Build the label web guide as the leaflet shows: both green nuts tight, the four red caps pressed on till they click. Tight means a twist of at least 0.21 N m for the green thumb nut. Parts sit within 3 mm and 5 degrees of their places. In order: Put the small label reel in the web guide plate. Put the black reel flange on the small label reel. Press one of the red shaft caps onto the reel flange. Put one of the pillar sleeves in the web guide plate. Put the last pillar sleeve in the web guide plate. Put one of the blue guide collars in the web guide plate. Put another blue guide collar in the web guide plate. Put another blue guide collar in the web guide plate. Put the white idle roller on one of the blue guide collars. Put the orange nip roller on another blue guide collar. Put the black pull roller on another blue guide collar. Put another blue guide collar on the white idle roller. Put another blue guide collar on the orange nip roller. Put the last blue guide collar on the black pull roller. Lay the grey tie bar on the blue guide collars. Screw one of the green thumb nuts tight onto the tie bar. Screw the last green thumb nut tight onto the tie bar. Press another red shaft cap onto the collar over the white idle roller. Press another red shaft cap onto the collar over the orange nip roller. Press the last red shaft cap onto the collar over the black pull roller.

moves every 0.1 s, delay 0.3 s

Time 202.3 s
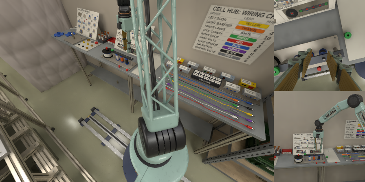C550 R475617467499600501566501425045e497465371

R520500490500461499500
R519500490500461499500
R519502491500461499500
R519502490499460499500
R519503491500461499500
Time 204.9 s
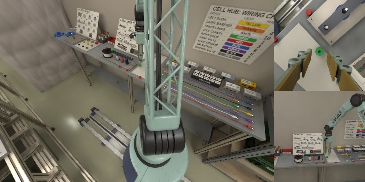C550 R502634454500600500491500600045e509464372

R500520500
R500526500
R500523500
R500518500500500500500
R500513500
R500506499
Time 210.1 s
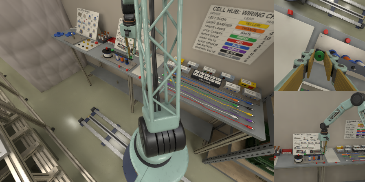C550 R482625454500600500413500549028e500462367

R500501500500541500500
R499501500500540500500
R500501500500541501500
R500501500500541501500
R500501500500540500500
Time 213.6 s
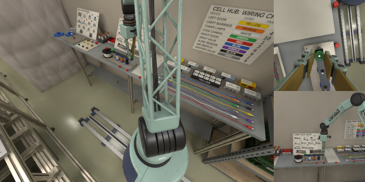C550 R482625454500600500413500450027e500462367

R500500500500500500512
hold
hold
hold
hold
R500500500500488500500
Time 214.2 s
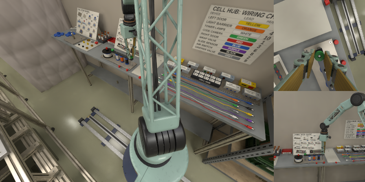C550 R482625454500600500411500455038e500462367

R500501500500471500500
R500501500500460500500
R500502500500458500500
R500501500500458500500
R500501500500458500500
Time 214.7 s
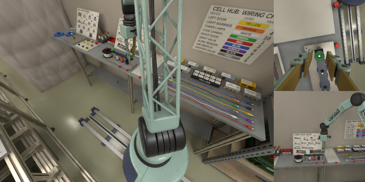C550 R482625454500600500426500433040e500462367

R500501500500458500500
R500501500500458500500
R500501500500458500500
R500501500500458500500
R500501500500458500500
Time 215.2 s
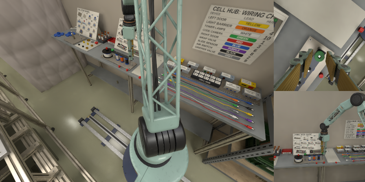C550 R482626454500600500502500400040e500462367

R500501500500458500500
R500500500500458500500
R500500500500458500500
R500500500500458500500
R500500500500458500500
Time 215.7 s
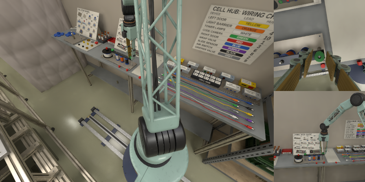C550 R482626454500600500572500430040e500462368

R500500500500458500500
R500500500500459500500
R500500500500459500500
R500500500500458500500
R500500500500458500500
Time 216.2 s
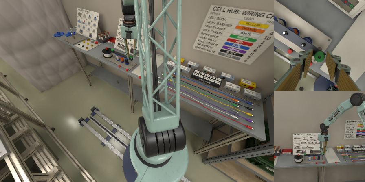C550 R482626454500600500600500501040e500462368

R500500500500458500500
R500500500500458500500
R500500500500458500500
R500500500500459500500
R500500500500458500500
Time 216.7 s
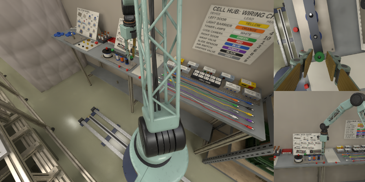C550 R482626454500600500571500571040e500462368

R500500500500458500500
R500500500500458500500
R500500500500458500500
R500500500500458500500
R500500500500458500500
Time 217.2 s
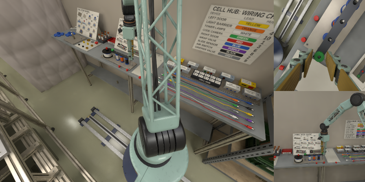C550 R482626454500600500501500600040e500462368

R500500500500458500500
R500500500500458500500
R500500500500460500500
R500500500500474500500
hold
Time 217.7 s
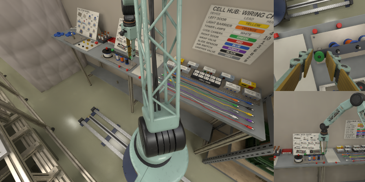C550 R482626454500600500430500572040e499462368

hold
hold
R500500500500500500460
hold
hold
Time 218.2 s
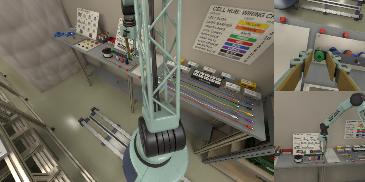C550 R482626454500600500416500554040e499462368

hold
hold
hold
R500500500501508500500
R500500500501524500500
R500500500500537500500
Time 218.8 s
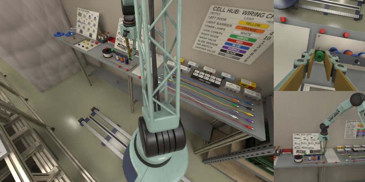C550 R482626454500600500416500554027e499462368

R500500500500542501500
R500500500500542501500
R500500500500542500500
R500500500500542500500
R500500500500542500500
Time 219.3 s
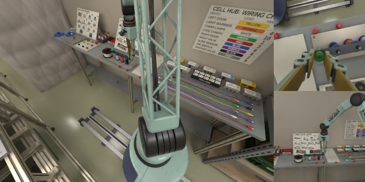C550 R482626454500600500456500590027e500462368

R500500500500542500500
R500500500500542500500
R500500500500542501500
R500500500500542500500
R500500500500542500500
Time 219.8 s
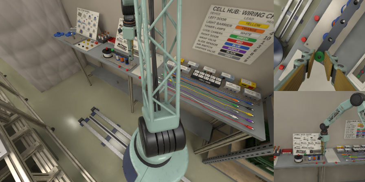C550 R482626454500600500531500595027e499462368

R500500500500542500500
R500500500500542500500
R500500500500542500500
R500500500500542500500
R500500500500542500500
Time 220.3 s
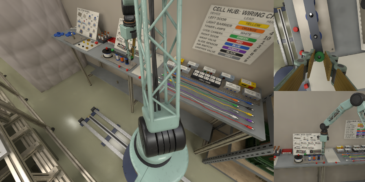C550 R482626454500600500589500546027e499462368

R500500500500542500500
R500500500500542500500
R500500500500542500500
R500500500500542500500
R500500500500542500500
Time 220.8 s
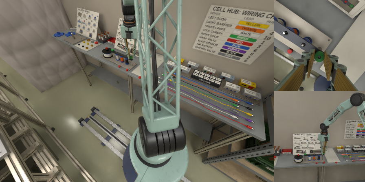C550 R482626454500600500598500478027e500462368

R500500500500542500500
R500500500500542500500
R500500500500542500500
R500500500501542500500
R500500500500542500500
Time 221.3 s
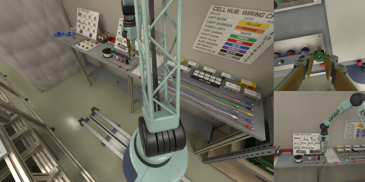C550 R482626454500600500547500412027e500463368

R500500500500542500500
R500499500501542500500
R500499500501542500500
R500499500500542500500
R500499500500542500500
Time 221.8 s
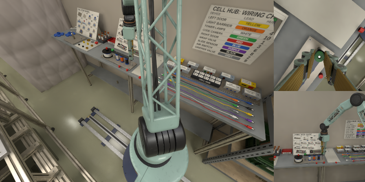C550 R482626453500600500480500402027e500463368

R500499500500542500500
R500499500500531500500
R500499500500514500500
hold
hold
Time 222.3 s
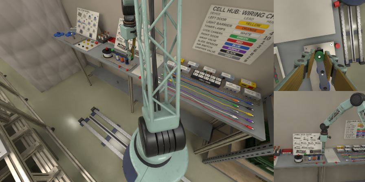C550 R482626453500600500413500450027e500462368

R500499500500500500512
hold
hold
hold
hold
hold
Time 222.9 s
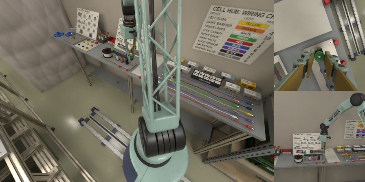C550 R482626454500600500410500456039e500462368

R500500500500496500500
R500500500500481500500
R500500500500466500500
R500500500500459500500
R500500500500458500500
R500500500500457500500
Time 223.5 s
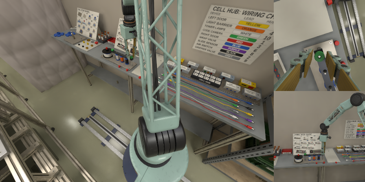C550 R482626454500600500416500446039e500462368

R500500500500458500500
R500500500500458500500
R500500500500458500500
R500500500500458500500
R500500500500458500500
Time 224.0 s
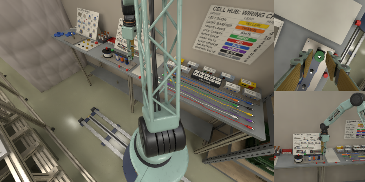C550 R482626454500600500485500401039e500462368

R500500500500458500500
R500500500500458500500
R500500500500458500500
R500500500500459500500
R500501500500459500500
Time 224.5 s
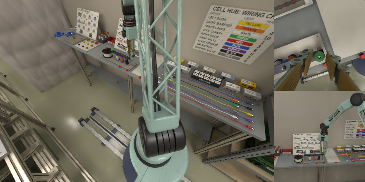C550 R482626454500600500553500415039e500462368

R500501500500458500500
R500500500500458500500
R500499500500458500500
R500500500500458500500
R500500500500458500500
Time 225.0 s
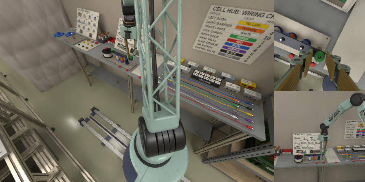C550 R482626454500600500599500484039e500462368

R500500500500458500500
R500500500500458500500
R500500500500458500500
R500500500500459500500
R500500500501459500500
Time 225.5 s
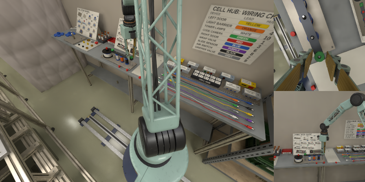C550 R482626454500600500582500558039e500462368

R500500500501458500500
R500500500500458500500
R500500500500458500500
R500500500500458500500
R500500500500458500500
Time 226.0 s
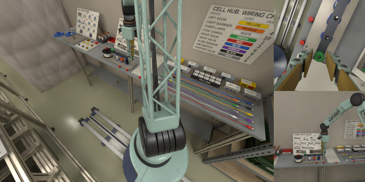C550 R482626454500600500518500598039e500462368

R500500501500458500500
R500500500500458500500
R500500499500459500500
R500500500500465500500
R500500500500480500500
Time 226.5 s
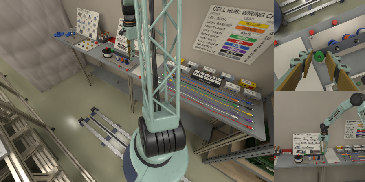C550 R482626454500600500444500583039e500462368

hold
hold
R500500500500501500461
hold
hold
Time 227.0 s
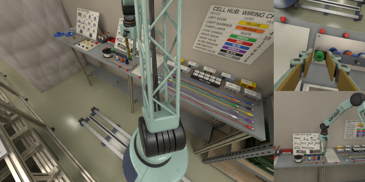C550 R482626454500600500415500553039e500462368

hold
hold
hold
R500500500500501500500
R500500500500514500500
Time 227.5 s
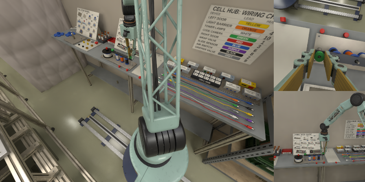C550 R482626453500600500416500554027e500462368

R500500500500531500500
R500500500500540500500
R500500500500542500500
R500500500500542500500
R500500500500542500500
R500500500500542500500
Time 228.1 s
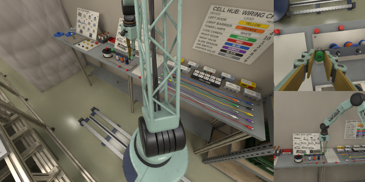C550 R482626453500600500441500581027e500462368

R500500500500542500500
R500500500500542500500
R500500500500542500500
R500500500500542500500
R500500500500542500500
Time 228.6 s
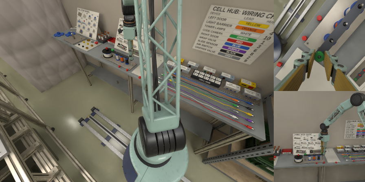C550 R482626454500600500515500599027e500462367

R500500500500542500500
R500500500500542500500
R500500500500542500500
R500500500500542500500
R500500500500542500500
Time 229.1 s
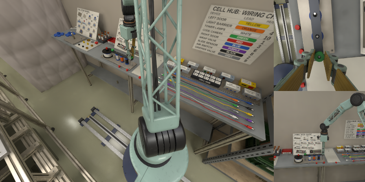C550 R482626454500600500580500560027e499462368

R500500500500542501500
R500500500500542501500
R500500500500542500500
R500500500500542500500
R500500500500542501500
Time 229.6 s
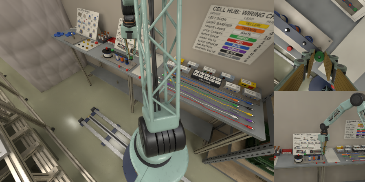C550 R482626454500600500598500479027e499462368

R500500500500542500500
R500500500500542500500
R500500500500542500500
R500500500500542500500
R500500500500543500500
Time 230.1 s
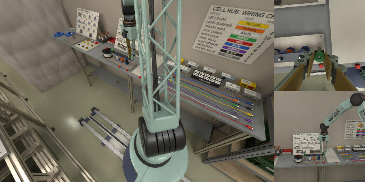C550 R482626454500600500561500421027e499462368

R500500500500543500500
R500500500500542500500
R500500500500542500500
R500500500500542500500
R500499500500542500500
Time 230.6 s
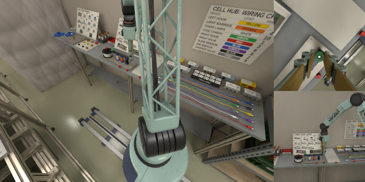C550 R482626454500600500487500401027e500462368

R500499500500542500500
R500499500501539500500
R500499500501525500500
hold
R500499501500501500500
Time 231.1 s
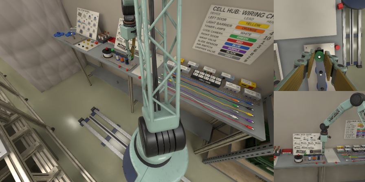C550 R482626453500600500417500444027e500462368

hold
hold
R500500500
hold
hold
hold
R500500500500500500512
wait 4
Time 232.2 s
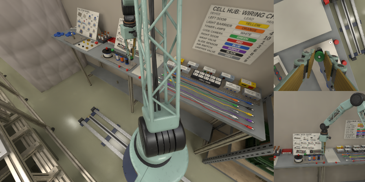C550 R482626453500600500410500457027e500462368

hold
R500500500500499500500
R500500500500486500500
R500500500500471500500
R500499500500461500500
R500499500500458500500
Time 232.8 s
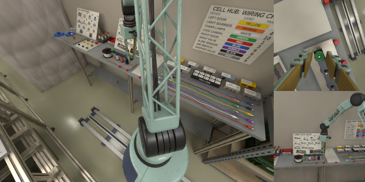C550 R482626453500600500411500455039e500462368

R500500500500458500500
R500501500500459500500
R500500500500458500500
R500500500500458500500
R500500500500458500500
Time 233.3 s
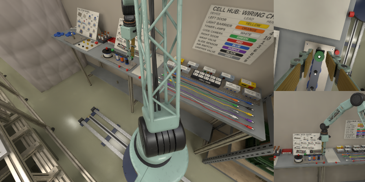C550 R482626453500600500463500407039e500462368

R500500500500458500500
R500500500500458500500
R500500500500458500500
R500500500500458500500
R500500500500458500500
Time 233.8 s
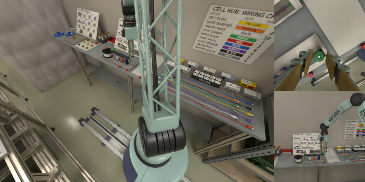C550 R482626453500600500539500408039e500462368

R500500500500458500500
R500500500500458500500
R500500500500458500500
R500500501500458500500
R500500500500458500500
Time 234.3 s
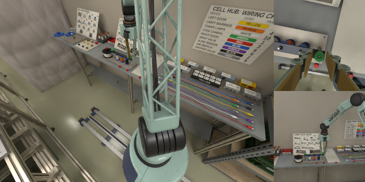C550 R482626453500600500592500462039e500462368

R500500500500458500500
R500500500500458500500
R500500500500458500500
R500500500500458500500
R500500500501458500500
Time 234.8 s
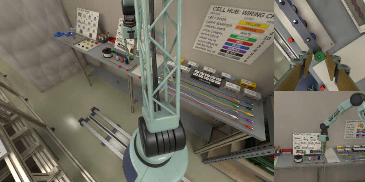C550 R482626454500600500593500538039e500462368

R500500500501459500500
R500500500500459500500
R500500500500458500500
R500500500500458500500
R500499499500458500500
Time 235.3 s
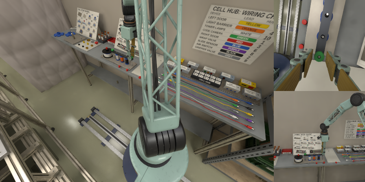C550 R482626454500600500540500592039e500462368

R500500500500458499500
R500501500500458500500
R500500500500458500500
R501500501500458500500
R500500500500460500500
